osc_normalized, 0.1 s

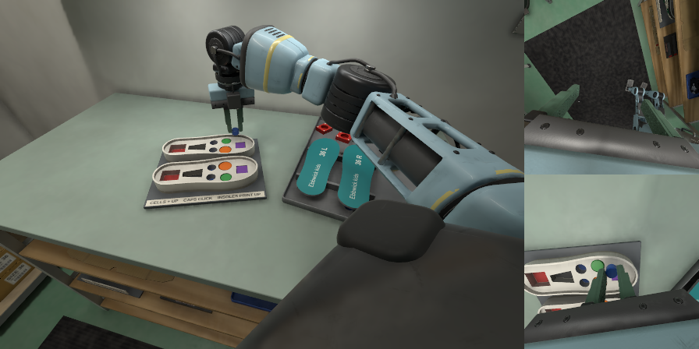R 657 -366 80, -1 1 -100, -46 -89 0, 20. L 359 480 320, 0 0 -100, 0 -100 0, 110. Base. Head -41 44. Camera 186 -54 425, 54 -48 -69, -66 -75 0

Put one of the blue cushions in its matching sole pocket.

[0.048, 0.081, -0.002, -0.003, -0.001, -0.051, 0.73, 0.000, 0.000, 0.000, 0.000, 0.000, 0.000, -1.00, 0.000, 0.000, 0.000, 0.000, 0.000]
